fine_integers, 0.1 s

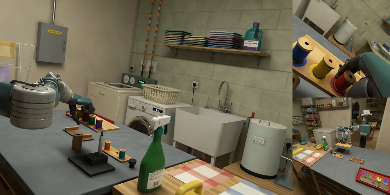R 529 -200 169, 34 0 -94, 94 -2 34, 31, tips 15 23 124, 24 68 125, 6 69 126, -11 43 56, -22 42 51. Base. Camera -59 -1075 454, 73 67 -15, 68 -72 15
52916,-19966,16884,20490,20105,3597,3134,1479,2258,12438,2376,6847,12536,633,6938,12559,-1052,4320,5572,-2191,4165,5068,0,0,0

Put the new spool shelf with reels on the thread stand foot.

50938,-24457,16921,20500,20148,3495,1656,1579,4358,11838,2287,5863,12331,612,5939,12232,-1076,4354,5551,-2147,4161,5064,3,9,3
